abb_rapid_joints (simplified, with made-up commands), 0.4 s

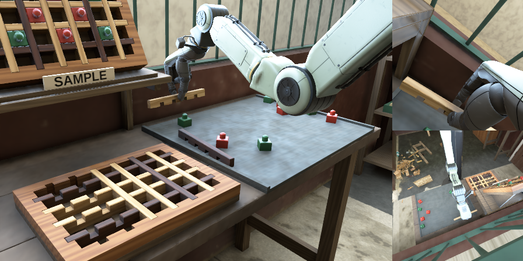R joints -26 33 82 4 -79 -5, 698 331 98, 0 0 -100, 85 52 0, 1, tips 20 41 148, 22 70 150, 8 53 78, -14 51 70. Torso joints 578. Base. Camera -332 433 393, 92 -14 -37, -15 -99 3
MoveAbsJ [-25.6,33.5,82.1,3.7,-78.8,-5.4], v10, fine, tool0;
g_MoveTo 1.2;
Set_thumb [19.6,41.1,148.3];
Set_index [21.6,69.8,150.0];
Set_middle [8.1,53.1,78.3];
Set_ring [-13.8,50.6,69.5];
Set_torso [578.4];
Set_base [0.0,0.0,0.0];

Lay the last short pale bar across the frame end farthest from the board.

MoveAbsJ [-22.8,30.0,87.8,8.1,-80.7,-11.2], v60, fine, tool0;
g_MoveTo 0.0;
Set_thumb [20.4,47.5,146.6];
Set_index [22.5,63.9,148.2];
Set_middle [8.0,53.0,78.7];
Set_ring [-13.8,50.2,69.9];
